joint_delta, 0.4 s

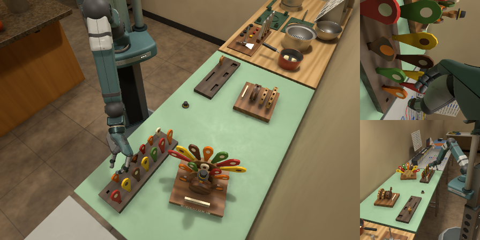R joints 18 45 104 -29 -64, 688 -232 119, 36 -69 -63, 89 46 1, 24, tips 15 27 125, 21 67 125, 4 66 126. Torso joints 728. Base. Camera 1127 -182 920, -53 28 -80, 46 89 1

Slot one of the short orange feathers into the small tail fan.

R508562461478494501t500500500i500500500m500500500
